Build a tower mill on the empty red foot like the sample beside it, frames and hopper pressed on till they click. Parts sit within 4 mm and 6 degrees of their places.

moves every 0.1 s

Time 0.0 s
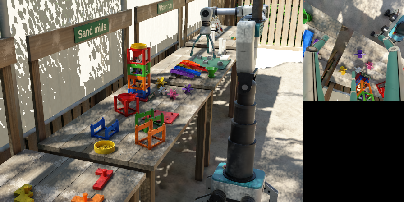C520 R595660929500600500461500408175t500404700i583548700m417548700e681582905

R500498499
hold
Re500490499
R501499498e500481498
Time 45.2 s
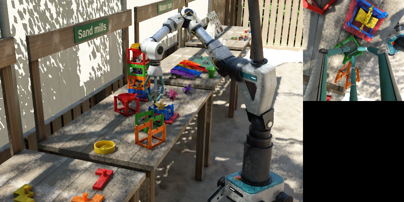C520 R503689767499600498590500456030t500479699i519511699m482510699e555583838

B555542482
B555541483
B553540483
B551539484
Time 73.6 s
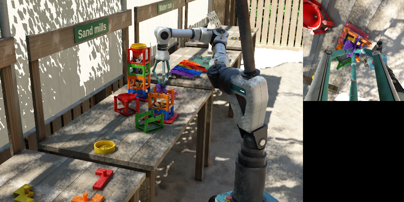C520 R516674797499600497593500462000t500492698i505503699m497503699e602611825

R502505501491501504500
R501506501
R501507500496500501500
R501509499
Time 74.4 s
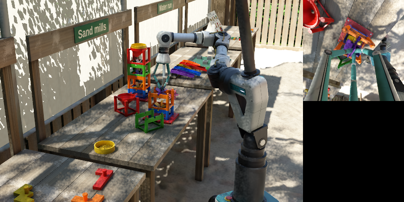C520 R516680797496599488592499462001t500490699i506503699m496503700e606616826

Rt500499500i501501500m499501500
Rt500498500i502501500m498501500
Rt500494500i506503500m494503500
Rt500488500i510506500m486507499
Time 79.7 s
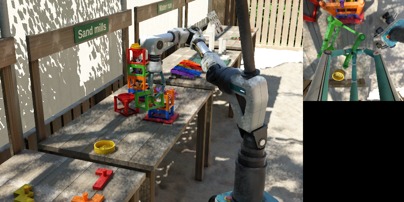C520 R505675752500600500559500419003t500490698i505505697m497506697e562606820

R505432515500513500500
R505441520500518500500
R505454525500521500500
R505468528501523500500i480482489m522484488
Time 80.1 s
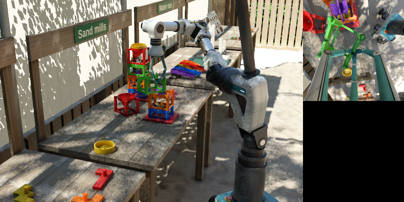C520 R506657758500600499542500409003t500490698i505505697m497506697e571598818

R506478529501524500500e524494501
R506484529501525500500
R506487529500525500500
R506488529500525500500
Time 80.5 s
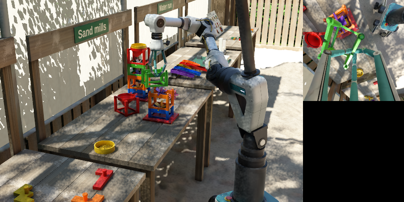C520 R507652768500600500514500401003t500490698i505505698m497506697e579595818

R506488529501524500500
R506488529501524500500t500521491i481482488m521484488
R506488529501524500500i481482489
R506492529501525500500
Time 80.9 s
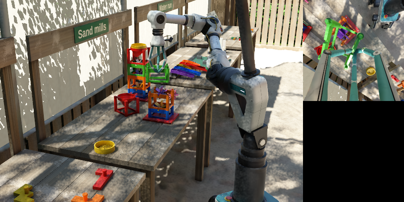C520 R509648778500600500486500401003t500490698i506504698m497506697e587593817

R506498530501525500500t500523490i479482488m521483487
R505511525501521500500
R504529516500514500500
R503537508t500524490m522483487
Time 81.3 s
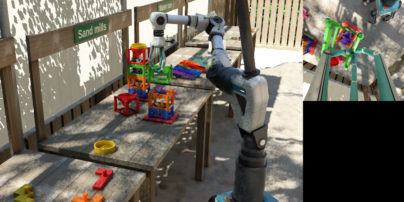C520 R510654786500600500465500406003t500490698i506504698m498506697e593592817

R502533502e500515509
R501521500
R501511499
R501505499
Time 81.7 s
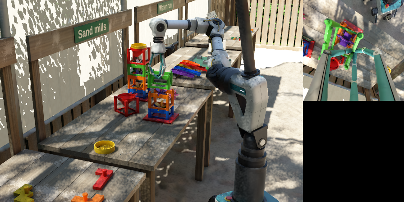C520 R510661786500600500464500407003t500490698i506504698m498506697e594595819

hold
hold
hold
hold
R501500499501503500500
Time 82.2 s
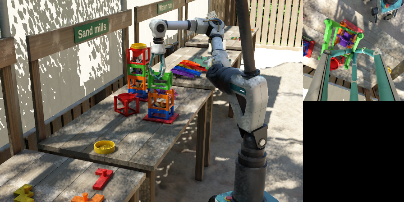C520 R510662786500600500464500407003t500490698i506504698m498506697e594596819

R501502499502505499500
R501503498503507498500
R501503498503508498500
R500503498503508498500
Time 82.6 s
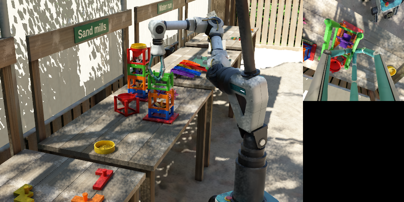C520 R510663786502600503456504410003t500490698i506504698m498506697e592594818

R500504499503508498500
R500506499
R501509499
R502510499
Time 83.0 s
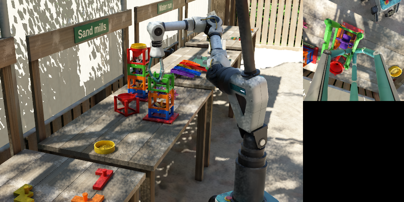C520 R510666786504600505451506413003t500490698i506504698m498506697e590592817

R502510499t500518493i485487492m517487491
R502508499t500506498i495495498m506496498
R501506499t500499500i501500500m499500500
Rt500499500m499500500
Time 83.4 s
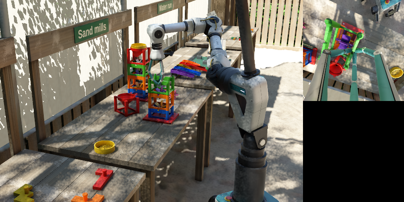C520 R510669786504600505451506413006t500488699i508505698m497507698e590593817

Rt500499500i501501500m498501500
R501499500t500498500i501501500m498501500
Rt500495500i506503500m492503500
Rt500488500i512506501m484506501
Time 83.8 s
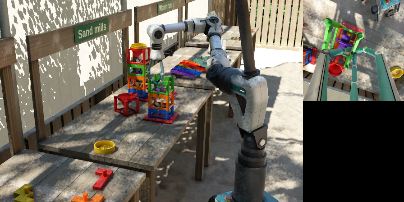C520 R510669786504600505451506413016t500483699i512508698m491509698e590593817

Rt500484500i515508501m481507501
Rt500483501i516509501m482508502
Rt500483501i516509501m484508501
Rt500484500i516509500m485508500
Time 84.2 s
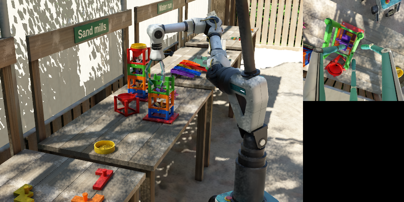C520 R510669786504600505451506413065t500460700i533519700m467520700e590593817

Rt500484500i515508500m485508500
Rt500484500i515508500m485508500
Rt500488500i512507500m488507500
hold
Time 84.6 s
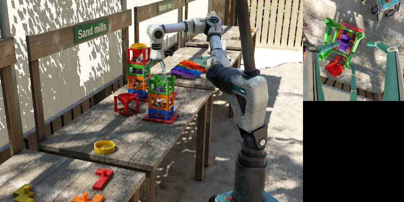C520 R510669786504600505451506413105t500441700i551529700m450529700e590593817

hold
R502488501500498500500
R502474503499493500500
R502467506499488500500e502503502
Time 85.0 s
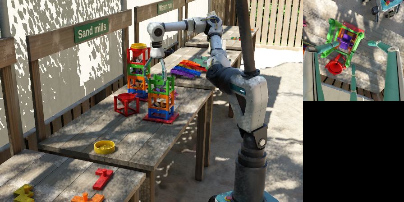C520 R510665787504600504455506411107t500440700i552530700m448530699e591592817

R502470508499483500500
R502480510499480500500
R501489510499478500500
R502495510498477500500
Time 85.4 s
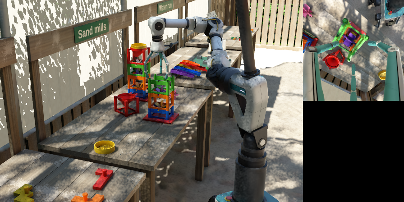C520 R510659790503600504477504403107t500440700i552530700m448530699e592595818

R502497511498477500500
R502498512499477500500
R502499511499477500500
R501499510499477501500
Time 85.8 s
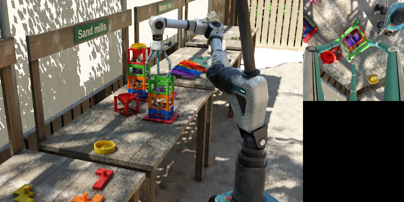C520 R510659794502600502503502400107t500440700i552530700m448530699e593599821

R501499511499477500500
R502499512499477501500e499517508
R502498511499477500500
R502498510499477501500e501511505
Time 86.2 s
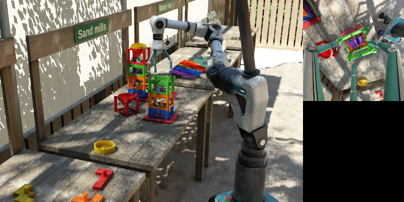C520 R510658798501600501529501404107t500440700i552530700m448530699e593604823

R502499511499477501500e504501500
R501501511499477501500e506500499
R502504511499478501500
R502507509500481501500
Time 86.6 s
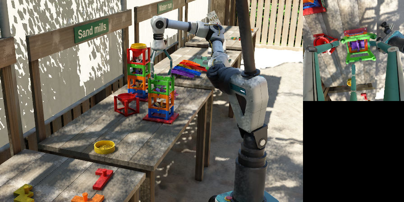C520 R510660801500600500553500415107t500440700i552530700m448530699e595605823

R502509507500485501500
R501510504500490500500
R500511502500495500500
R499513502
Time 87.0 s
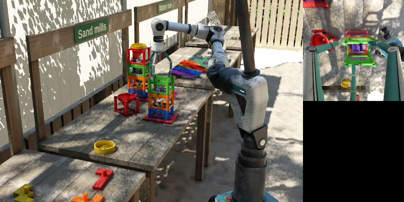C520 R510663803500600500562500422108t500440700i552531699m448530699e596607824

R499515502
R499518502
R498518502i500499501
R499512501
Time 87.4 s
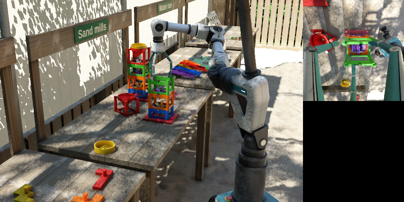C520 R510664803501600498562498422108t500440700i552531697m448530698e595608825

R500505500i500499503m499500502
R502499500
R503495499i500499503m499500503
R503493499m499499502
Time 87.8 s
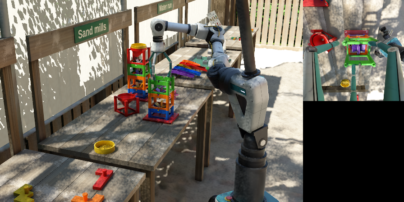C520 R510663803501600499562498422108t500440700i552531700m448531700e595607824

R503493499
R502493498i500499500
R502495498i500500499m501500499
hold
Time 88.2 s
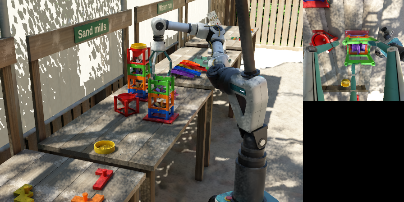C520 R510662803500600500562500422107t500440700i552530700m448530700e596606824

hold
hold
R502492499e496503502
R501485499
R501479500
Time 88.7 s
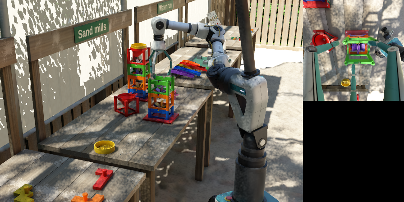C520 R510660803500600500562500422107t500440700i552530700m448530700e596607824

R502478500
R501483499
R502490499
hold
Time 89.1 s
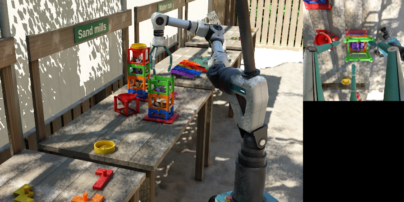C520 R510654803500600500562500422107t500440700i552530700m448530700e595605824

hold
hold
B500496500
B501485501
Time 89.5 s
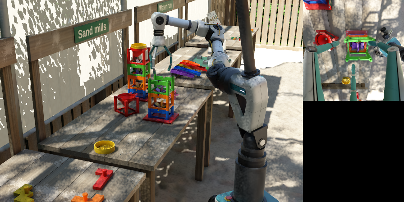C520 R510654803500600500562500422107t500440700i552530700m448530700e595605824

B503470501
B504459501
B504456501
B503462502
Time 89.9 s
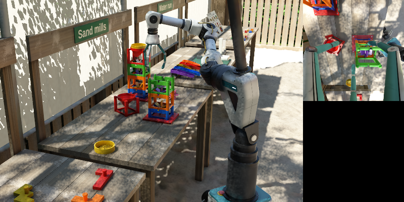C520 R500655819500600500563500422107t500440700i552530700m448530700e586605837

B502475501
hold
hold
hold
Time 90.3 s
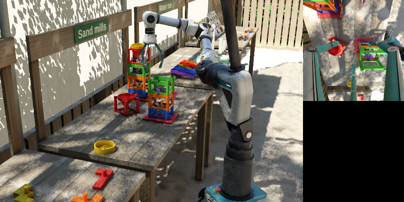C520 R499654822500600500563500422107t500440700i552530700m448530700e583604842

hold
hold
hold
R503489505t500504500i497499500m503499500e501494497 B500500500
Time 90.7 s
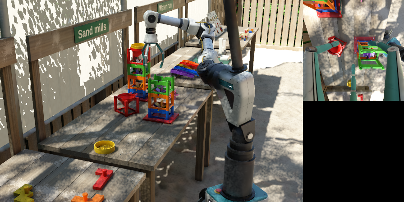C520 R499654821500600500563500422107t500440700i552530700m448530700e583605842

R509478506500499500500t500509500i492496500m508496500e510482491
R525481515500498500500t500512500i490495500m510494500e527486491
R541494525501496500500t500512500i490494500m510494500e542501495
R551512536500495500500t500511500i490494500m510494500
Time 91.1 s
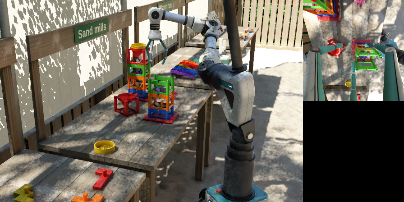C520 R505649825500600500564500423083t500453700i542524700m458524700e591601839

R554522540500494500500t500508499i490494499m510494499
R552528542500494500500t500501500i499499500m501499500
R550530543500494500500t500504500i498499500m502499500
R546531546500494500500t500503500i496497500m504498500
